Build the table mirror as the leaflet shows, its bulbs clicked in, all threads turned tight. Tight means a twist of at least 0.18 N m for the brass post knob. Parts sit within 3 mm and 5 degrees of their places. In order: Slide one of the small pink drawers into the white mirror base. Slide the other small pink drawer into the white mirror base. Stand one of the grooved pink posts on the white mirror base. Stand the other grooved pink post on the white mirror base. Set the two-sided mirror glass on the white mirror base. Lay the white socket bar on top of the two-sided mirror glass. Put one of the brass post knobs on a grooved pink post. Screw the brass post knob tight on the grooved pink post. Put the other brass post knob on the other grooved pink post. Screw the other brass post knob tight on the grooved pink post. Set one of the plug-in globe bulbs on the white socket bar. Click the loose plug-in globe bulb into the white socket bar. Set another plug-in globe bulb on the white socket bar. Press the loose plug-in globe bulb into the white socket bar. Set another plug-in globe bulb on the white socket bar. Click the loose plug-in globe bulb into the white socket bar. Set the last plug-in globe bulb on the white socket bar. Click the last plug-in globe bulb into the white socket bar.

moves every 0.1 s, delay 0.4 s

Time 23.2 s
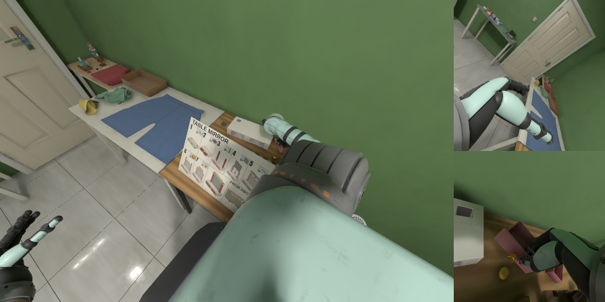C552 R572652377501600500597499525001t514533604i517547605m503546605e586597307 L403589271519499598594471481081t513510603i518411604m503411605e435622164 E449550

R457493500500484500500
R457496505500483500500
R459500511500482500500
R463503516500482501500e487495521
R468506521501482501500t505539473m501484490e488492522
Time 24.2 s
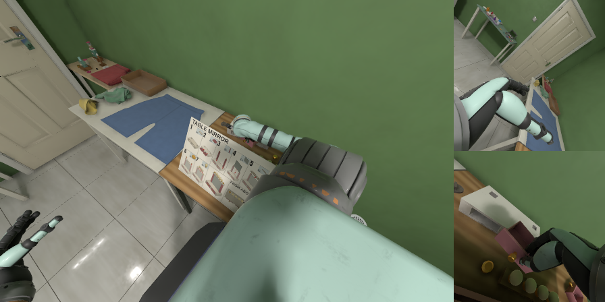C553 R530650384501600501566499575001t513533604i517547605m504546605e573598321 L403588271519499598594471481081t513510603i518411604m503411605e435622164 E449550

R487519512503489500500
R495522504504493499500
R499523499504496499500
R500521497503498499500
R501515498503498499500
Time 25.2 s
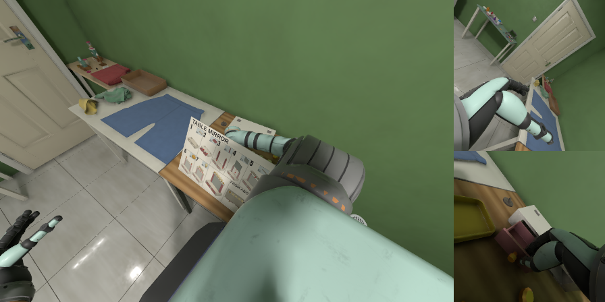C553 R517670396504600508537491592001t513533604i517547605m504546605e561601326 L403588271519499598594471481081t513510603i518411604m503411605e435622164 E449550

hold
hold
R501497498
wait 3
R502498503502500500500
R504497506503500500500
R504498505
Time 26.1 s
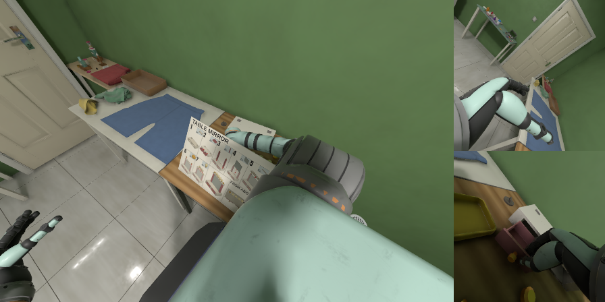C553 R518670396504600509537491592001t513533604i517547605m504546605e561601326 L403588271519499598594471481081t513510603i518411604m503411605e435622164 E449550

R503499503502499500500
R503499501
R503499500500500500500
R503498502499501500500
R503497504498502501500
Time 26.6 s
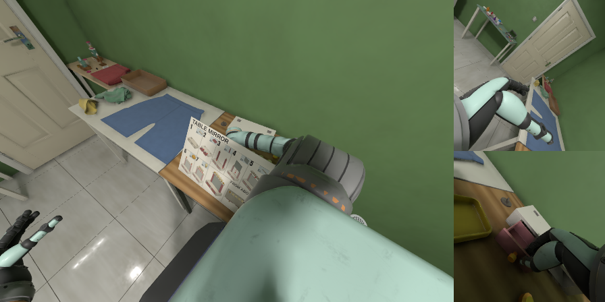C553 R519670399504599512536488592001t513533604i517547605m504546605e561601327 L403588271519499598594471481081t513510603i518411604m503411605e435622164 E449550

R502496505497502502500
R501495506497502502500t504539474m501483489
R502495507497503502500
R503495507497503502500
R502496504
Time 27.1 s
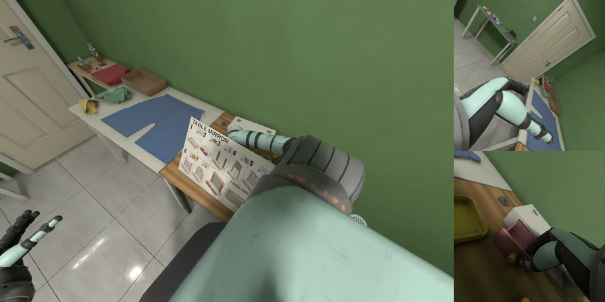C553 R521670401503600509538491592001t513533604i517547605m504546605e561600328 L403588271519499598594471481081t513510603i518411604m503411605e435622164 E449550

hold
hold
Rt503531483i499480489m501487493
Rt500512496i500493497m500495498
R500498499t500499500i500501500m499500500
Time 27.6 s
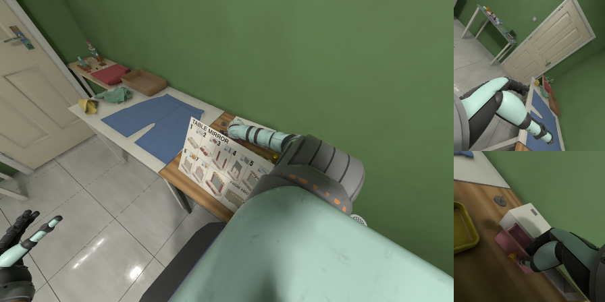C553 R521669404500600505542495591001t513533604i517547605m503546605e560599329 L403588271519499598594471481081t513510603i518411604m503411605e435622164 E449550

Ri500501500m498501500
Rt500499500i500502500m499502500
Rt500499499m500502499
Rt500494499i500506500m500506499
Rt500491499i500508500m500507500
Rt500494500i500506500
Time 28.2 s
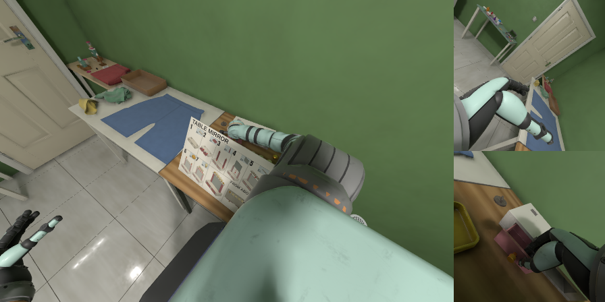C553 R521669404500600505542495591005t513530605i518549605m503548605e560599329 L403588271519499598594471481081t513510603i518411604m503411605e435622164 E449550

Ri500501500
Ri500499500m501501500
hold
R500496499
R500486499e505493503
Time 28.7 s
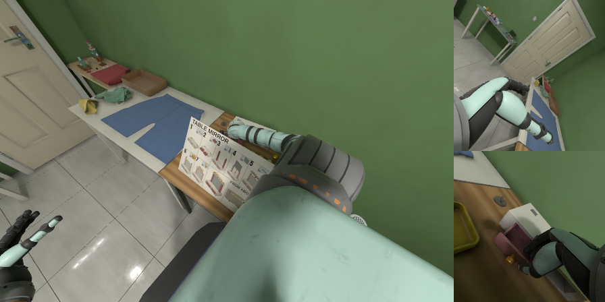C553 R521669404500600505542495591020t513523604i518556605m503555605e560599329 L403588271519499598594471481081t513510603i518411604m503411605e435622164 E449550

R500477498500499500500e510488504
R498476496500493500500
R497480495500487500500
R496487493499484499500
R495494492499483499500
R494498492499482500500
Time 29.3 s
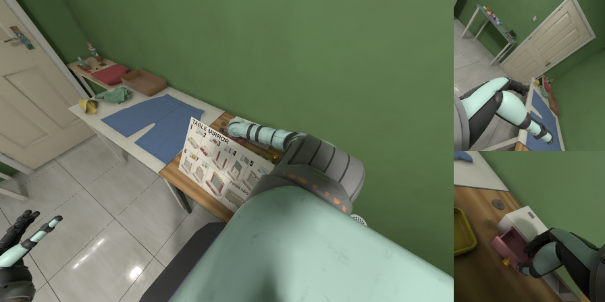C553 R521663404500600505540495592020t513523604i518555605m504556605e564595330 L403589271519499598594471481081t513510603i518411604m503411605e435622164 E449550

R494499492499481500500
R494498492499482500500
R495498491499482500500
R495498491499482500500
R494498492499482500500
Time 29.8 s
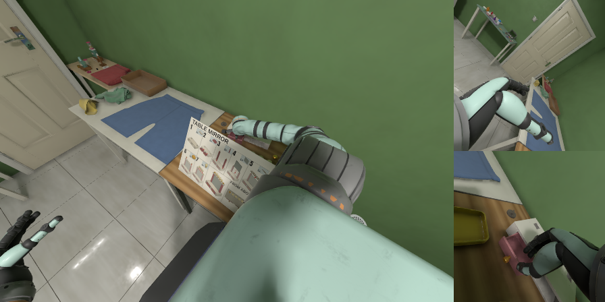C553 R518660400500600504509496600020t513523604i518555605m504556605e570589331 L403589271519499598594471481081t513510603i518411604m503411605e435622164 E449550

R494499492498481500500
R495498492499482500500
R495498493499484500500
R496498493499486500500
R497498495499490500500
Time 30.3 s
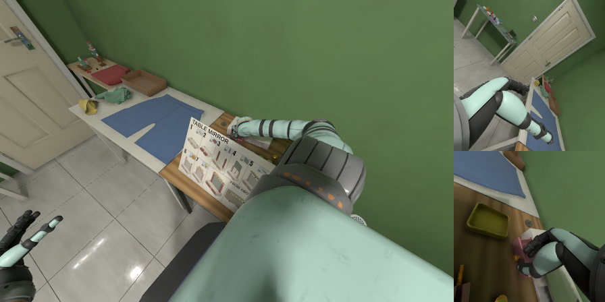C553 R515660396500600502474498596020t513523604i518555605m504556605e574582332 L403589271519499598594471481081t513510603i518411604m503411605e435622164 E449550

R498498497499495500500
R499498498500498501500
hold
R500498499500500500500
hold
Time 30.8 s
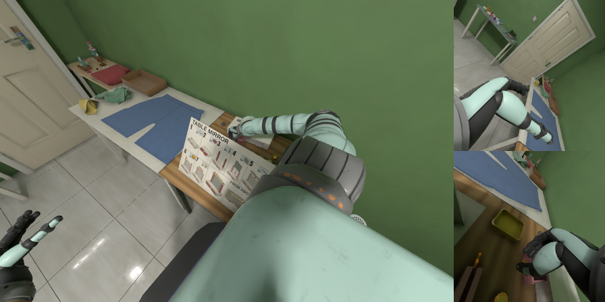C553 R513660393500600500450500587020t513523604i518555605m504556605e574577335 L403589271519499598594471481081t513510603i518411604m503411605e435622164 E449550

hold
hold
hold
hold
R499498498
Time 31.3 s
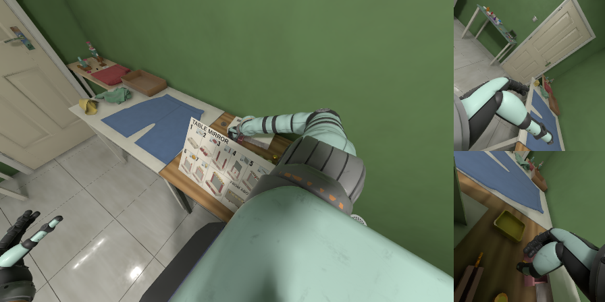C553 R513660393500600500449500586020t513523604i518555605m504556605e574577334 L403589271519499598594471481081t513510603i518411604m503411605e435622164 E449550

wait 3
R501507500
R501517501
R501520501
R501519501
R501517502
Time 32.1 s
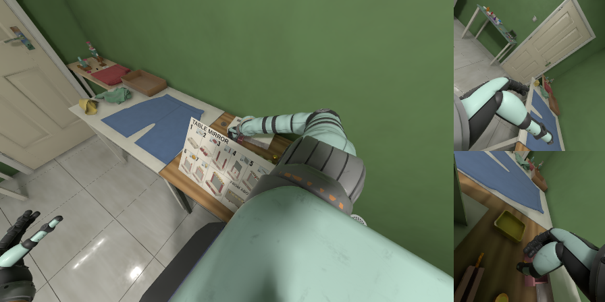C552 R513662393500600500449500586020t513523604i518555605m504556605e573578334 L403589271519499598594471481081t513510603i518411604m503411605e435622164 E449550

R502512503
R503505504
R504500505
R504496506
R504495506
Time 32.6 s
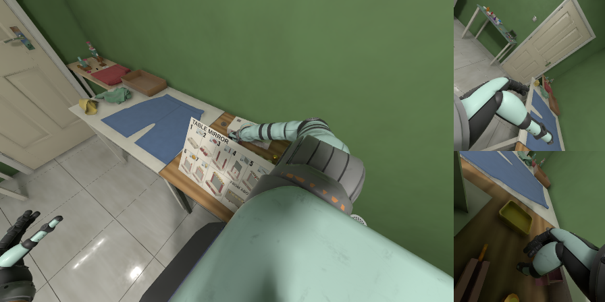C553 R513672395499600500449500586020t513523604i518555605m504556605e569585334 L403589271519499598594471481081t513510603i518411604m503411605e435622164 E449550

R505495507
R505495507
R504496507m499500500
R504497507m499500500
R505498507m499500501
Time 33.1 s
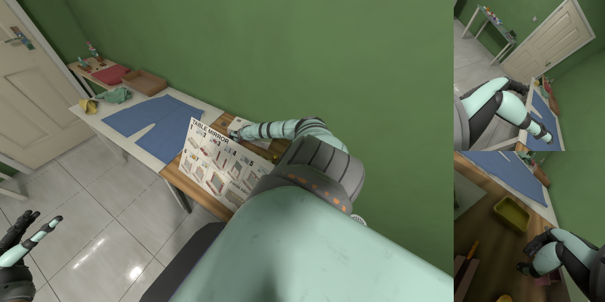C552 R516672398499600500449500586020t513523604i518555605m504556605e568584336 L403589271519499598594471481081t513510603i518411604m503411605e435622164 E449550

R505498507
R505498507
R505499507
hold
R502498501
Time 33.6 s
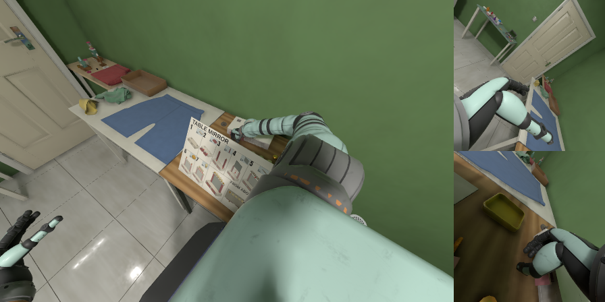C552 R518671403499600500449500586020t513522604i518555605m503556605e566581338 L403589271519499598594471481081t513510603i518411604m503411605e435622164 E449550

Rm499502500
hold
R501497499i500501500m499504500
R499489496500500500500
R497478493m499504500
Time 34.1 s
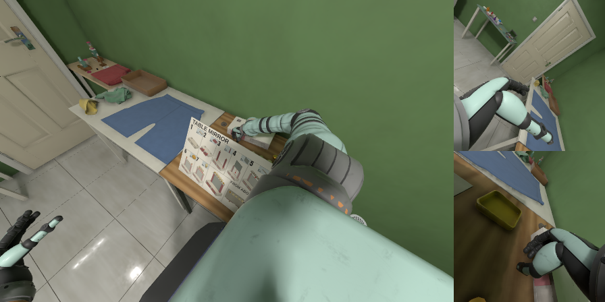C552 R519671405499600500449500586019t513522604i518555605m504554605e564581339 L403589271519499598594471481081t513510603i518411604m503411605e436622165 E449550

R496469491m500502500
R495463490m501500500e515473501
R493458488m501499500
R492454486
R491453485m500499500
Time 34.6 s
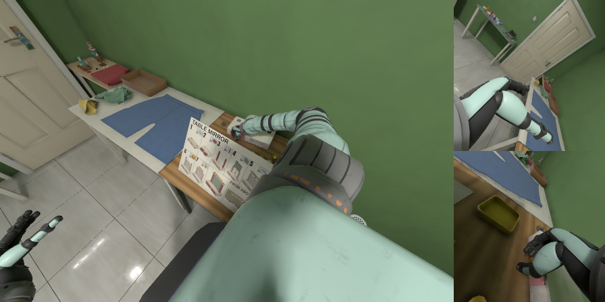C553 R518664402500600500449500586022t513522604i518556605m503558605e569576338 L403589271519499598594471481081t513510603i518411604m503411605e435622164 E449550

R491453485
R491452485
R491453485
R492458486
R493464488
